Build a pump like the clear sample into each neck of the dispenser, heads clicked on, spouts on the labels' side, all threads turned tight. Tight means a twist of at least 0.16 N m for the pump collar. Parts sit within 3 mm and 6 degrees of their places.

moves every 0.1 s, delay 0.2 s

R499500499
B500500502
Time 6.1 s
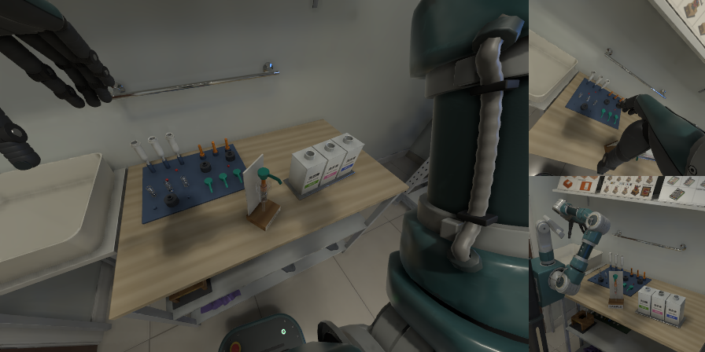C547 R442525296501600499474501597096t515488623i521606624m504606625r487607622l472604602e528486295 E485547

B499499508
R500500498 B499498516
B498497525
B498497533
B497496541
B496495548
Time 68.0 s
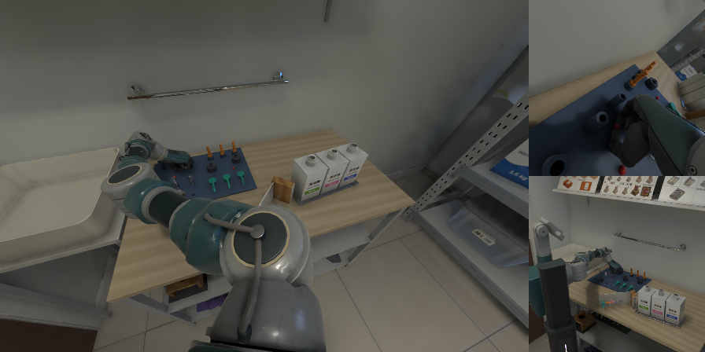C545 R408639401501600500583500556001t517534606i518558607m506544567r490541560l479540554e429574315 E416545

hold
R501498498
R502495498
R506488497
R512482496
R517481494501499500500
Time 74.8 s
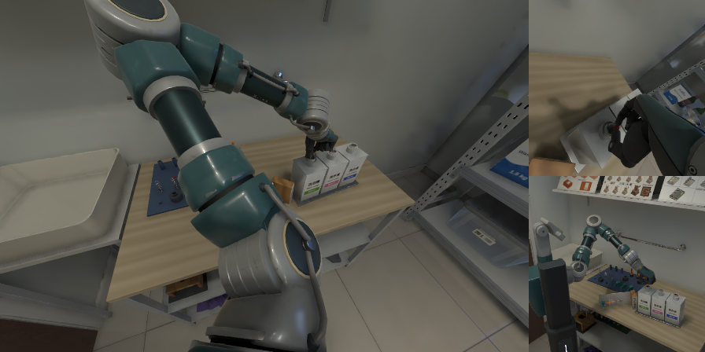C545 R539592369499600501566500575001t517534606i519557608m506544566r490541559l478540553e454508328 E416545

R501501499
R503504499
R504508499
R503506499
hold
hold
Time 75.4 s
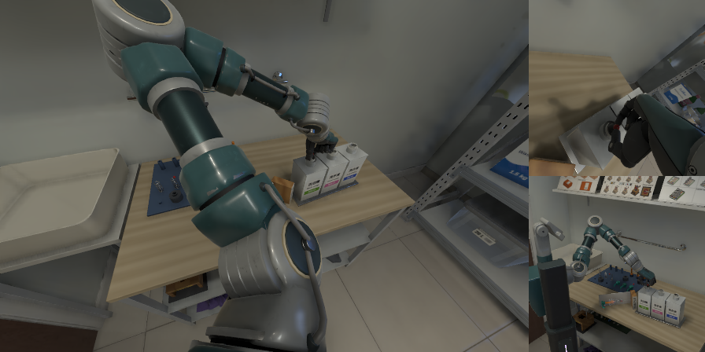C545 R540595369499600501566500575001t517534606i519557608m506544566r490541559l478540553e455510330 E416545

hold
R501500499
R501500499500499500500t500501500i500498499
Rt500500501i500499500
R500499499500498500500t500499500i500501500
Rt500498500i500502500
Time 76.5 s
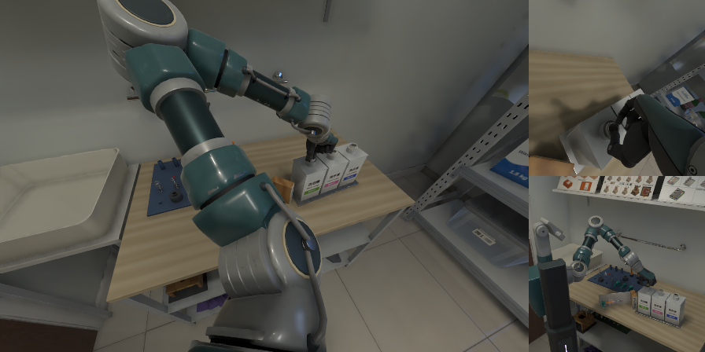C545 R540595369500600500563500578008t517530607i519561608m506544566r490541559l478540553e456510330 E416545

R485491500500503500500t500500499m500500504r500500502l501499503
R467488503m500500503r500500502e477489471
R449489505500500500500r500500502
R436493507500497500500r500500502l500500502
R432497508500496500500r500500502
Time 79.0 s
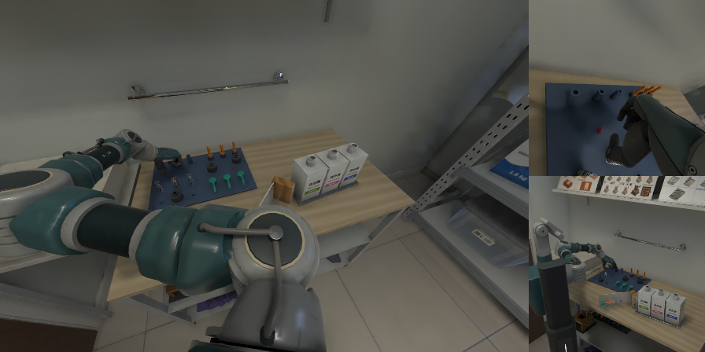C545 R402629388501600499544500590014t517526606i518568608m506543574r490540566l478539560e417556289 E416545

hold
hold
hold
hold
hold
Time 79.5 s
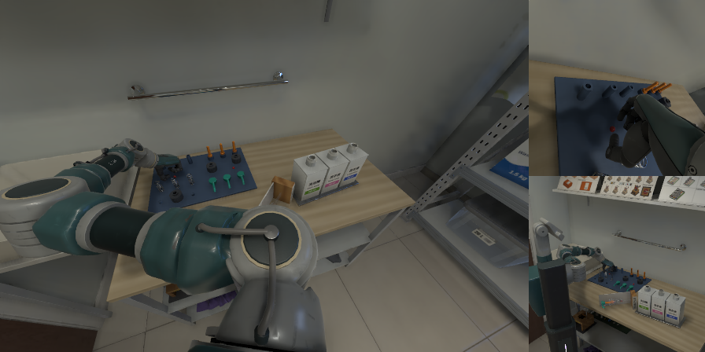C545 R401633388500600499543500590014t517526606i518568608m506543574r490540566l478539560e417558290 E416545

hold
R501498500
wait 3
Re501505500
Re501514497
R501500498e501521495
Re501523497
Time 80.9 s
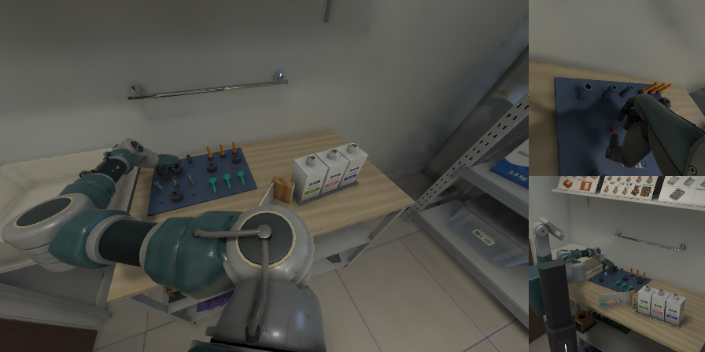C545 R401633388500600500543500590014t517526606i518568608m506543574r490540566l478539560e417567287 E416545

R505513500
R505516500
R503512500
R502507499
R501502498i499500500
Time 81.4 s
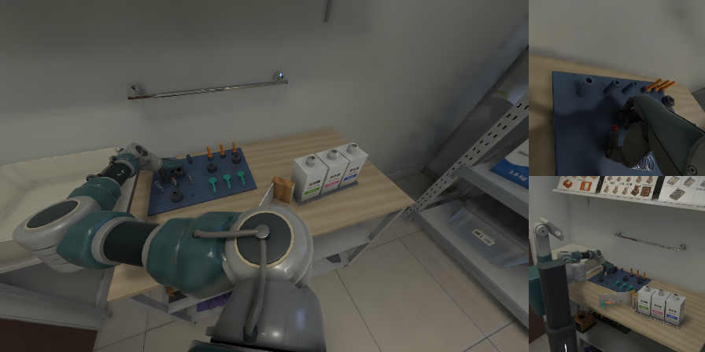C545 R402639388500600500543500590014t517526606i518568608m506543574r490540566l478539560e418570288 E416545

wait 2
R501501498t500503500i500498501
Rt500505500i500496501
hold
R501500498i500495500
Ri500495500
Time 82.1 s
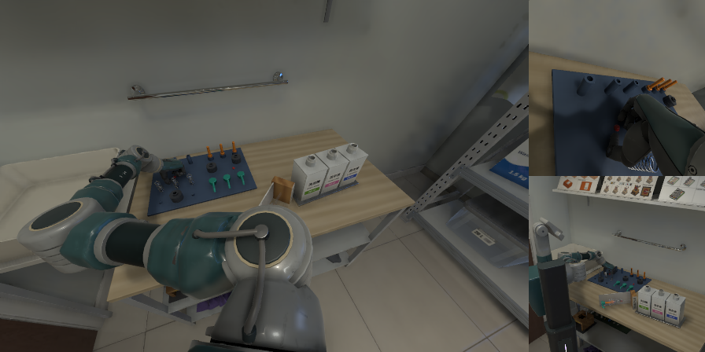C545 R402639389500600500543500590010t517530606i517566607m506543574r490540566l478539560e418571288 E416545

Rt500501500i500495500
Rt500502500i500496500
Rt500503500i500496500
Rt500503500i500496501
Rt500503500i500496501
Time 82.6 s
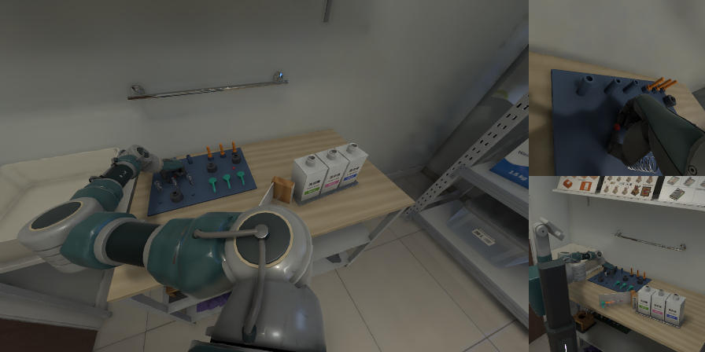C545 R402639389500600500543500590004t517533606i518560607m506543574r490540566l478539560e418570288 E416545

Rt501500500i500500501
Rt501500499i501498499m500500499r500500499l501501499
Rt501501498i501498498m500500497r500500497l501501498
R500500498t500503498i500496498l501500497
Rt500503499i500497499m500500497r500500497l500500497
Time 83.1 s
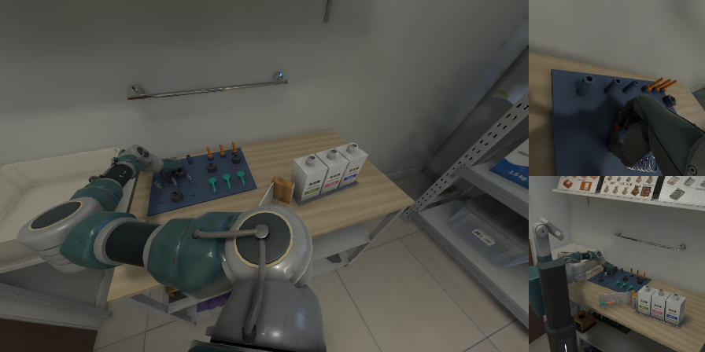C545 R402639389500600500543500590002t518534606i519558607m506543573r490540565l479539558e418570288 E416545

Rm500500497r500500497
Rm500500497l500501498
Rm500500497r500501498
Rl500501498
hold
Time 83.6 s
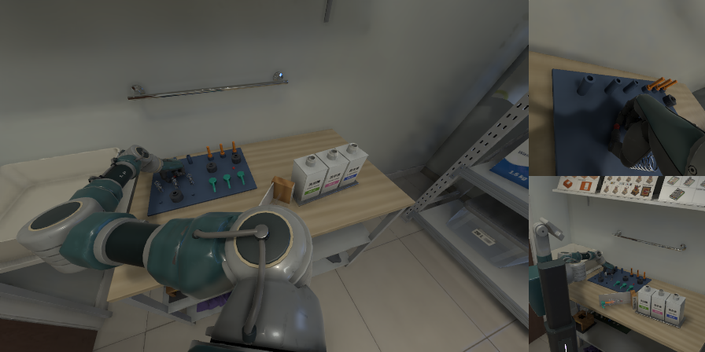C545 R402639388500600500543500590001t518535606i518558607m506544568r490540561l479540555e418570288 E416545

R501500499
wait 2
R501498499
R501495499
R503487499500501500500
R506479499t500501499r500501500
R509475499501502500500l501500501
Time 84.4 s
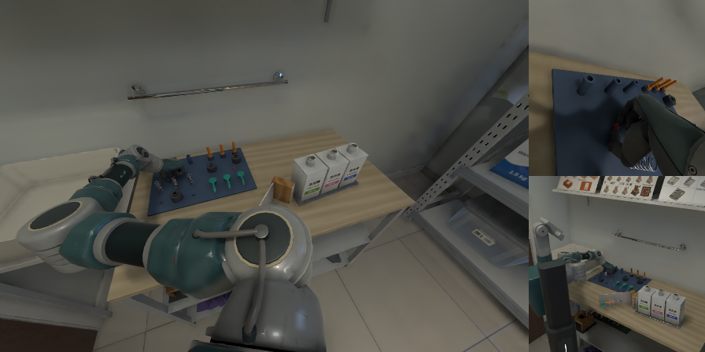C545 R402638388500600500543500590001t518534606i518558607m506544567r490541560l478541553e418569288 E416545

R511475500m500500501
R513476500500502500500t500502500
R514477500500502500500e498484502
R515477501500502500500
R516478501500503500500
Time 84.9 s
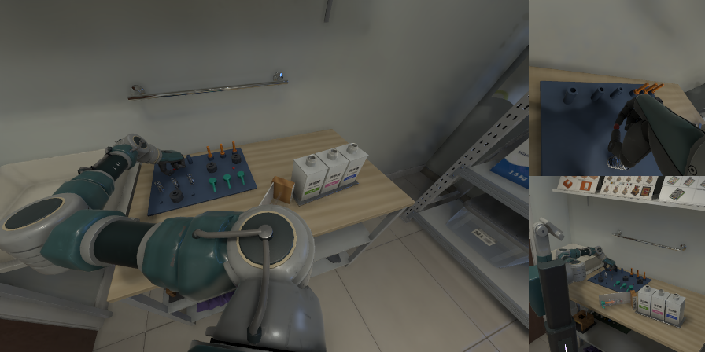C545 R408625389500600500547500589001t517534606i518557607m506543568r490542560l479541554e416562286 E416545

R517480501
R518480501500502500500
R519481502500502500500
R519481502500502500500
R520483502500503500500
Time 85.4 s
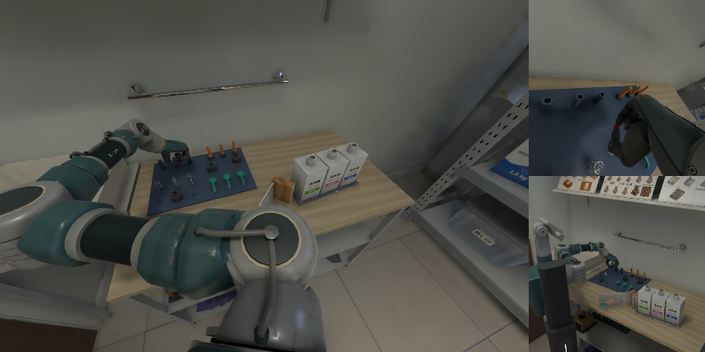C545 R415615389500600500550500587001t517534607i518557607m506543568r490542560l479541554e416555285 E416545

R521483502e501489504
R522485502500502500500e501488504
R522485502500502500500e502487505
R522486502501502500500
R523487501500502499500
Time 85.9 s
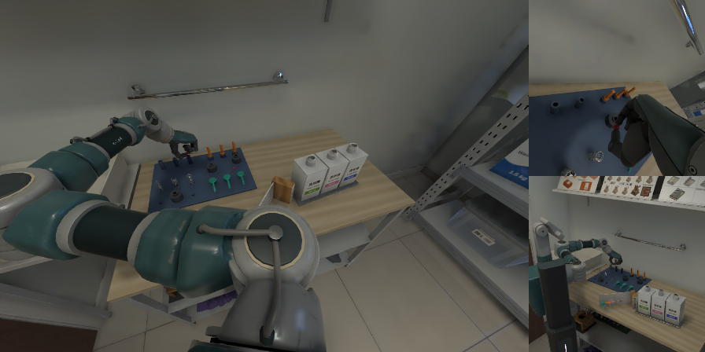C545 R426609391500600500553500585001t517534607i518557607m506543568r490542560l479541554e416549286 E416545

R523486501500503500500
R524488501500503500500
R524489502500502500500
R524489502500502500500e503488509
R525489501500502500500
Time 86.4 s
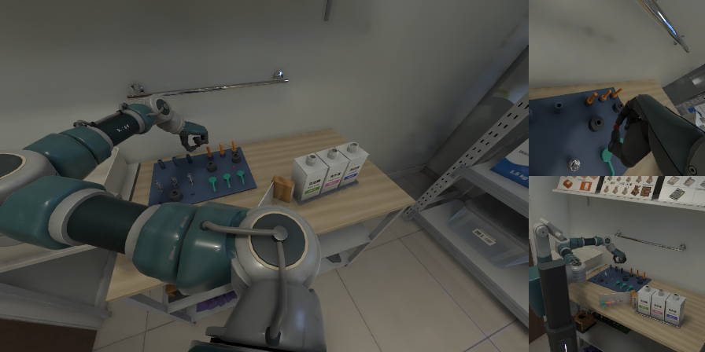C545 R438600392500600500557500582001t517534607i518557607m506543568r490542560l479541554e417543288 E416545

R525490500500502500500
R525491500500502500500
R525491501501502500500
R525492501501503500500
R525492500
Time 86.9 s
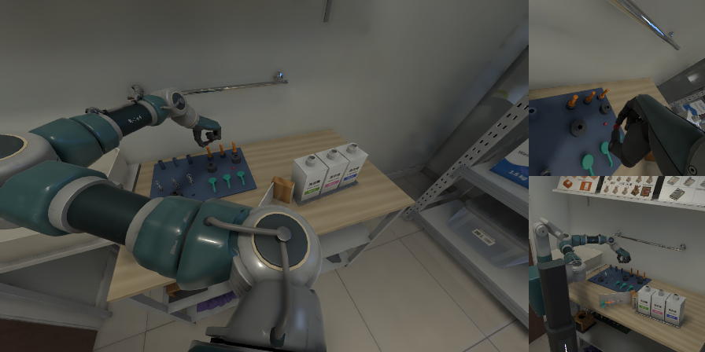C545 R451596393500600500560500580001t517534607i518557607m506543568r490542560l479541554e419538292 E416545

R525493499500502500500e505490510
R526493499500502500500
R526493499500502500500
R526493499500502499500
R526494499500503499500
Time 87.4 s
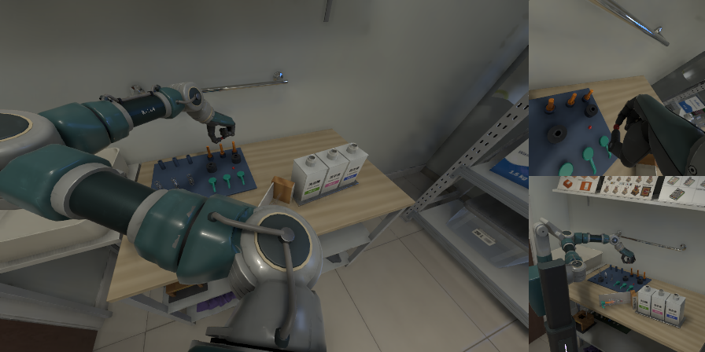C545 R464593393499600500563500578001t517534607i518557607m506543568r490542560l479541554e421533296 E416545

R526495499500503500500
R526495498e508489513
R526495498500502500500e508488512
R526495498500502500500
R526496498501502500500
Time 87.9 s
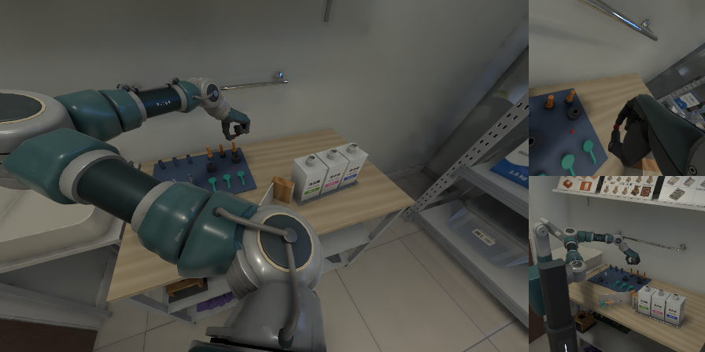C545 R475590393500600500566500575001t517534607i518557607m506543568r490542560l479541554e424528301 E416545

R526497497501502500500
R526497497500503500500
R527497497
R527497497500502500500
R526497496500502500500e511490513
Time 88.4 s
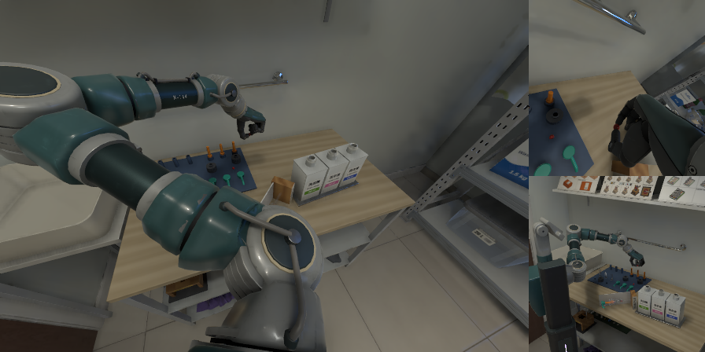C545 R490589392500600500569500572001t517534607i518557607m506543568r490542560l479541554e428524307 E416545

R526497495500503500500e512490513
R526498495
R526498496501502500500
R526498496501502500500
R527499495500503500500
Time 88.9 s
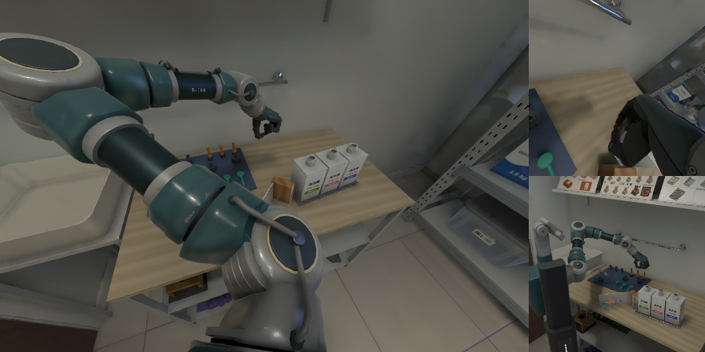C545 R502588391499600500571500570001t517534607i518557607m506543568r490542560l479541554e434518312 E416545

R526499495
R526499495500502499500
R526499494500502500500e515491513
R526500494500502500500e517490513
R526500494501502500500
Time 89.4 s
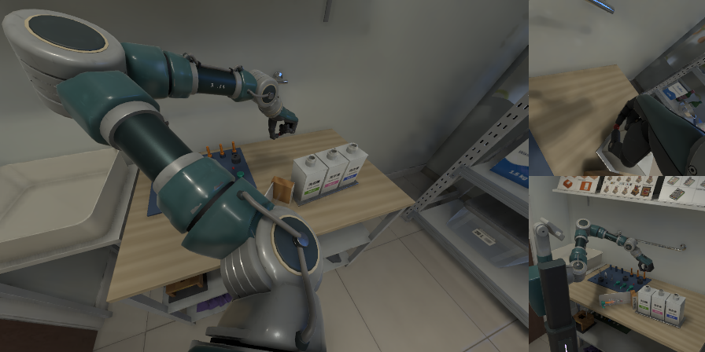C545 R515588389500600500574500567001t517534607i518557607m506543568r490542560l479541554e440514318 E416545

R526501494500503500500
R526500493500503500500
R526501493500502500500
R526501493501502500500
R526501493500502500500
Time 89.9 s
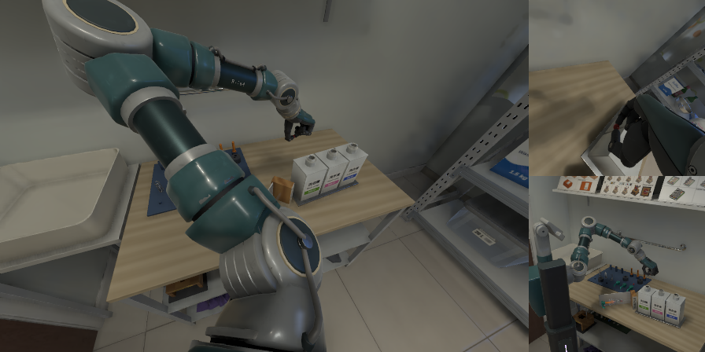C545 R529588385500600500577500563001t517534607i518557607m506543568r490542560l479541554e449510324 E416545

R526501492500502500500e519494512
R525502492500502500500e520494511
R525502492501502500500
R525502493500502500500
R525503492500503499500
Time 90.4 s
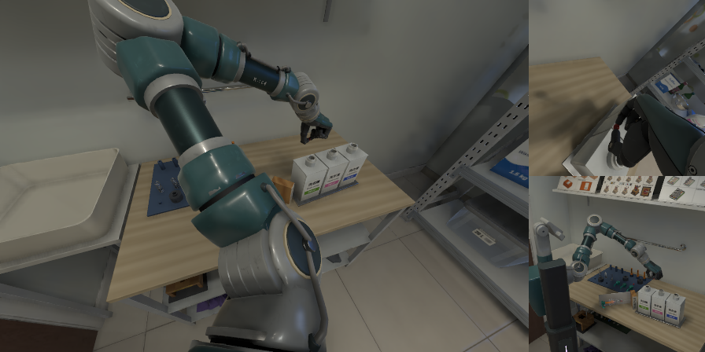C545 R542589382499600500579500561001t517534607i518557607m506543568r490542560l479541554e459506329 E416545

R525503492
R525504492500502500500
R525504493500502500500
R523505494501502500500
R519504496501502500500
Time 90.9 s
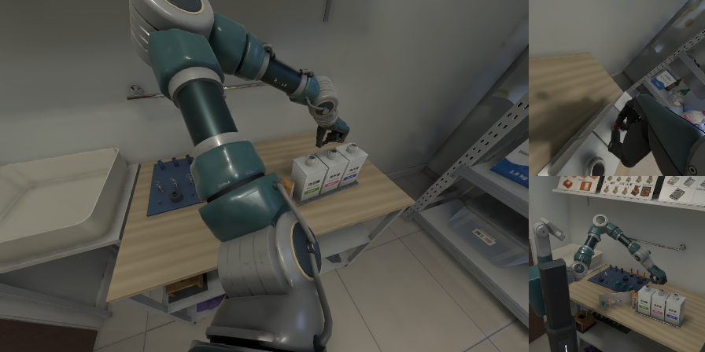C545 R553591379500600500582500558001t517534607i518557607m506543568r490542560l479541554e468506335 E416545

R511502497
hold
hold
hold
hold
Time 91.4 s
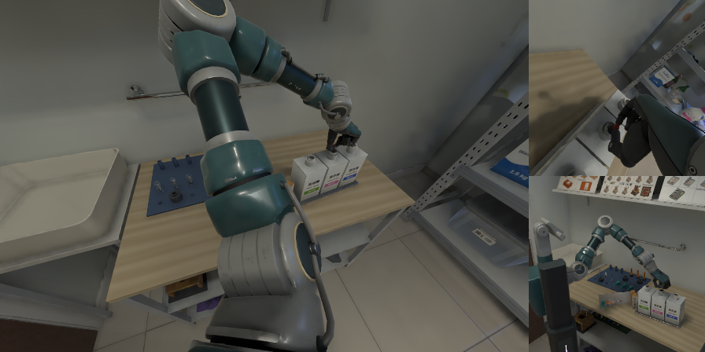C545 R560592378499600501583500556001t517534607i518557607m506543568r490542560l479541554e472507337 E416545

hold
hold
R500500498
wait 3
R501504499e505500502
R502508499e507500504
R502507498
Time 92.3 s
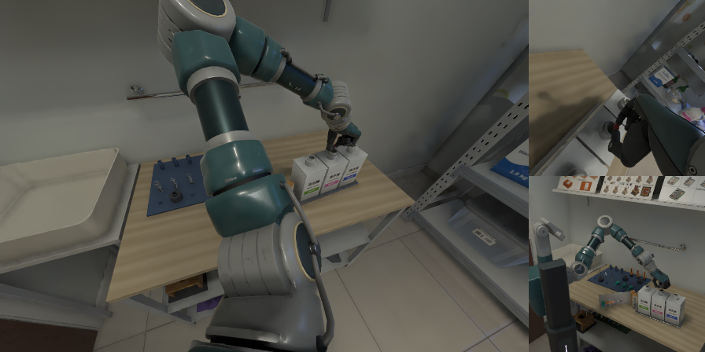C545 R560593377500600501583500556001t517534607i518557607m506543568r490542560l479541554e472507337 E416545

hold
R500500498
hold
Ri500499500
R500500499500499500500t500501500
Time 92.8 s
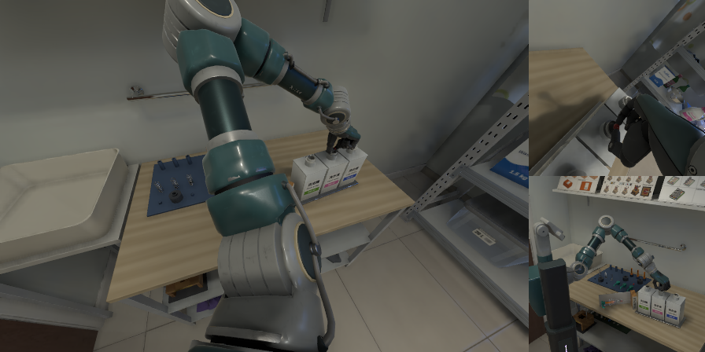C545 R560595377500600501583500556001t517534607i518558607m506543568r490542560l479541554e474507338 E416545

Rt500499500i500501500
R500499499500498500500t500498500
Rt500498500i500502500
R500499499500498500500t500497500i500503500
Rt500495500i499506499m500500501r500500501l500500501
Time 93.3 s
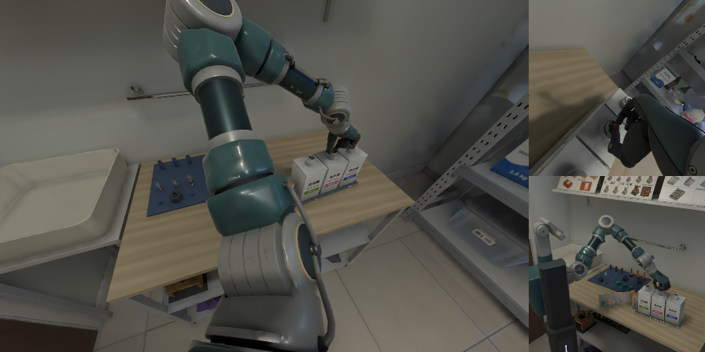C545 R560595377500600500582500558004t517532607i518559608m506544568r490542560l479541554e474506338 E416545

R500500499500498500500t500494501i499507500m500500503r500499503l500500502
R499499499t500496500m500500505r500498503l500500503
R495492499500502500500r500498503
R487486501500505500500i500501500m500500503r500500502
R470488506r500500502l500499501
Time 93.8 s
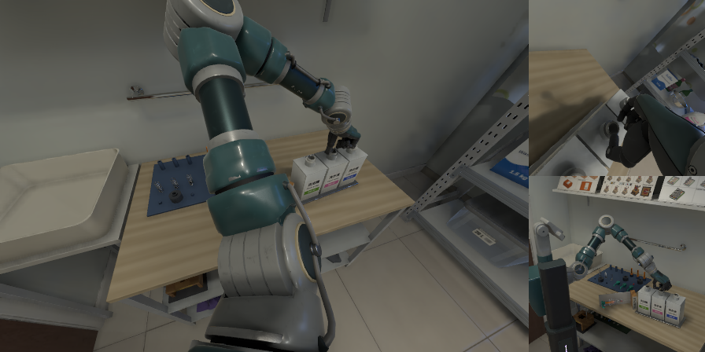C545 R559594377500600500581500559014t517526607i517567608m506543572r490540563l479540557e473506337 E416545

R454495510r500500502
R447503511l500499501e459512484
R446510511l500500501e461517485
R448516511e462522486
R449519511l501500501e463527487
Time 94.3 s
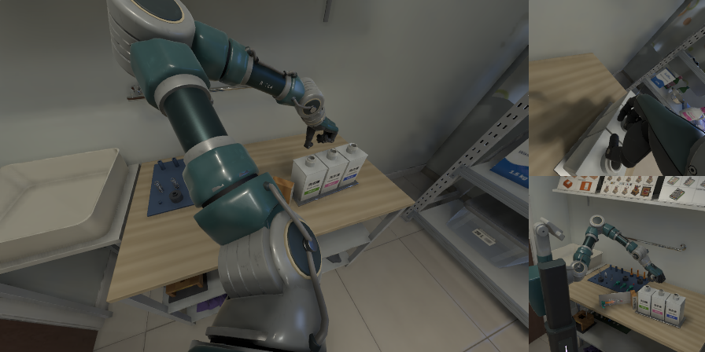C545 R535594383500600500583500556014t517526607i517567608m506543574r490540566l478540559e454510329 E416545

R450520510e466529487
R450521510e468532486
R451522510e471534486
R451523510e473535485
R452524511e476535485
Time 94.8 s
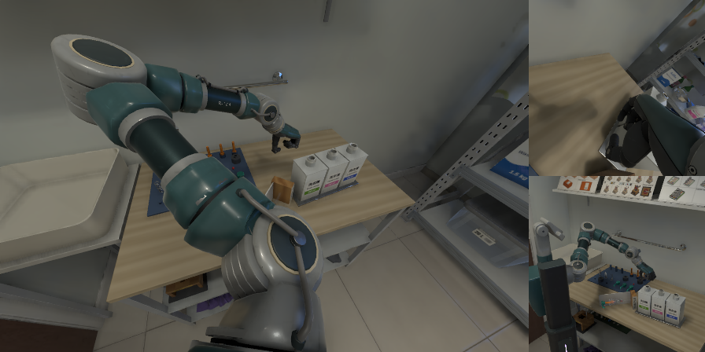C545 R512603389500600500583500556014t517526607i517567608m506543574r490540566l479539559e436525321 E416545

R452525510e480536486
R452525510499500500500e483536487
R452525510
R453526510
R454526510
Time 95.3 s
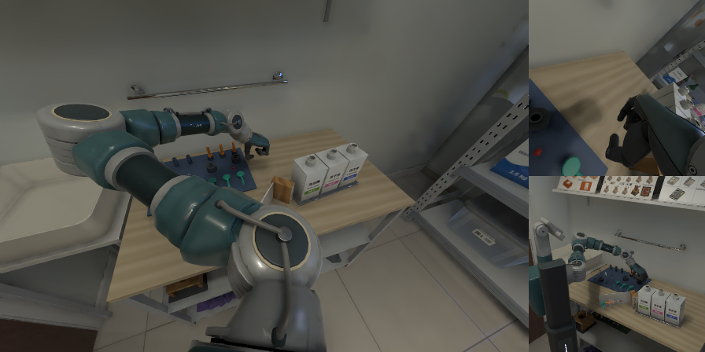C545 R486617395501600500583500556014t517526607i517567608m506543574r490540566l479539559e425544312 E416545

R454525509e495530494
R457525509
R468523506
R481520503
R493512501
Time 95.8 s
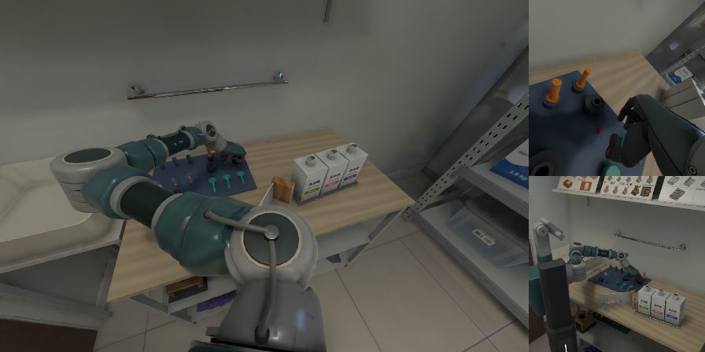C545 R464630400501600499583500556014t517526607i517567608m506543574r490540566l479539559e423560308 E416545

hold
R501499499
hold
hold
hold
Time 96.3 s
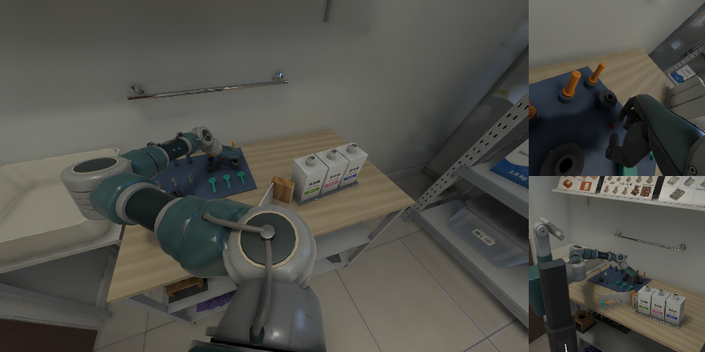C545 R462633401500600500583500556014t517526607i517567608m506543574r490540566l479539559e423562308 E416545

hold
R501498500
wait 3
R504506500
R507512501
R506515501
R503512500
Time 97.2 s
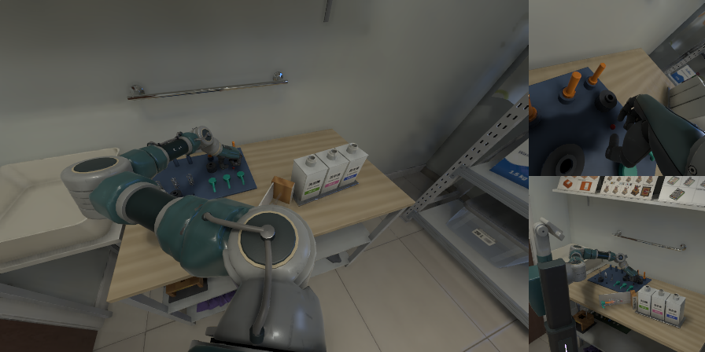C545 R463635401500600500583500556014t517526607i517567608m506543574r490540566l479539559e423564309 E416545

R501507499
Re502501504
hold
hold
hold
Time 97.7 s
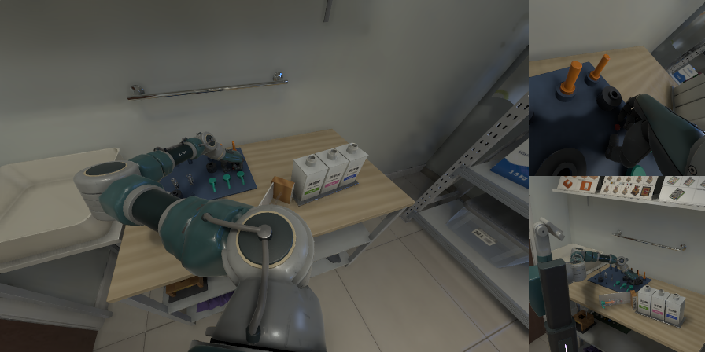C545 R464639402500600500583500556014t517526607i517567607m506543574r490540566l479539559e424565310 E416545

hold
Rt500505500i500496501
hold
R501500499i500495501
Rt500502500i501495500
Ri501495500
Rt500502500i501495500
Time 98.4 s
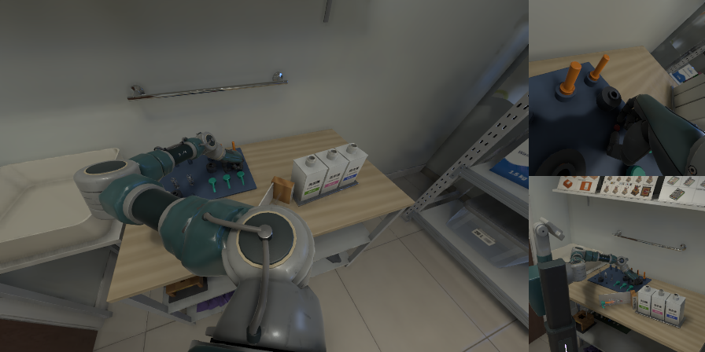C545 R464639402500600500583500556008t517531607i518564608m506543574r490540566l479539559e424566310 E416545

Rt500503500i500495500
Rt500503500i500495500
Rt500503499i500495500
Rt500500499i500498499
Rt501501498i501498498m500500497r500500497l500500498
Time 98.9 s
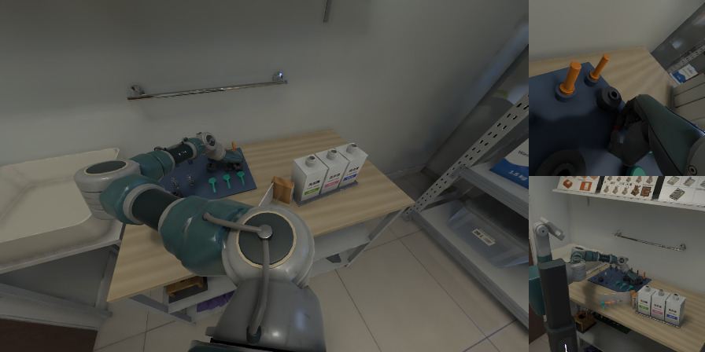C545 R464639402500600500583500556002t517534607i518558608m506543574r490540566l479539559e424566310 E416545

R500500498
Rt500503499i500497499m500500497r500500497l500500497
Rm500500497r500500497
Rm500500497l500500498
R501500499m500500497r500501498l500501498
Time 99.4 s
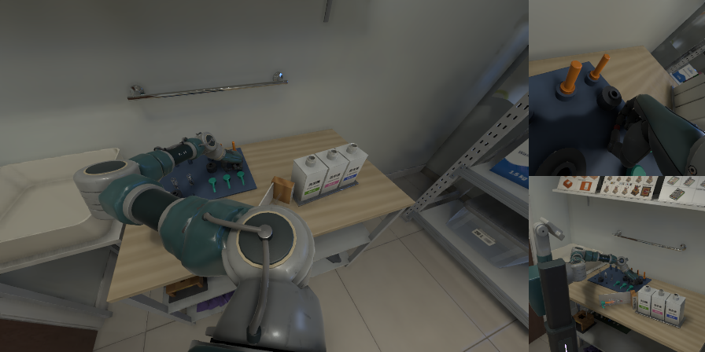C545 R464639402500600500583500556001t517534606i518557607m507543570r490540562l479540556e424565310 E416545

Ri501496499m500501498r500501498l500501498
hold
hold
Rr499501499
hold
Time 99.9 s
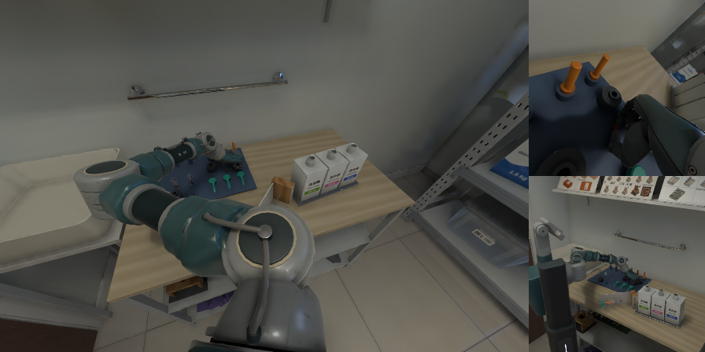C545 R464639402500600500583500556002t517534606i519557608m507544567r490541560l479541554e424566310 E416545

hold
R500498499
R501495499
R506488499
R512482498
R517481497
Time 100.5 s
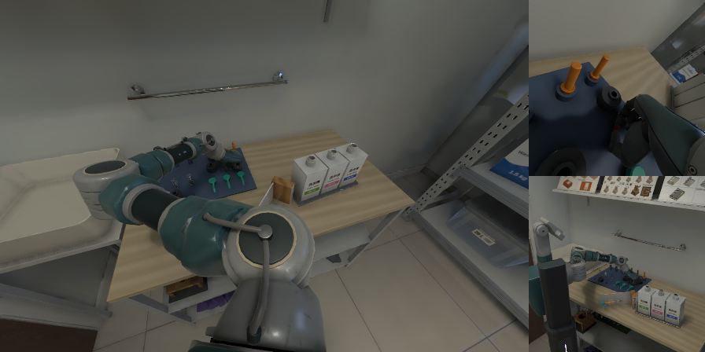C545 R465637402500600500583500556002t517534606i519556608m507544567r490541559l478541554e424564309 E416545

R520483497
R522485497
R523485497e503484509
R524486496
R524486496
